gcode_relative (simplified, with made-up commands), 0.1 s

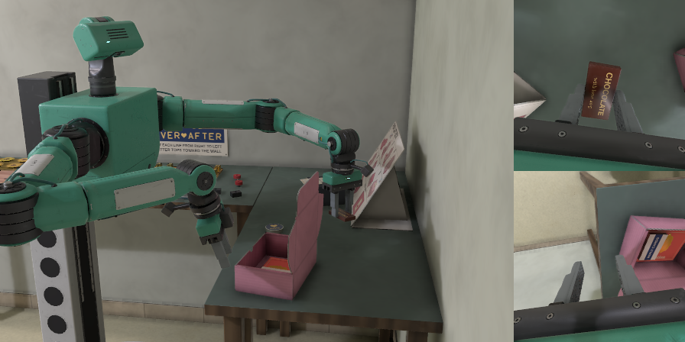R 491 -318 147, 23 21 -95, -18 97 17, 44. L 716 130 106, 1 -1 -100, -73 -68 0, 39. Base. Camera 843 -1487 714, -22 93 -29, 97 23 -1

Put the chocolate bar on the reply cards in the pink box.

T2 G91 G1 X0.3 Y0.2 Z0.2 A0.0 B0.0 C0.0 S34.4
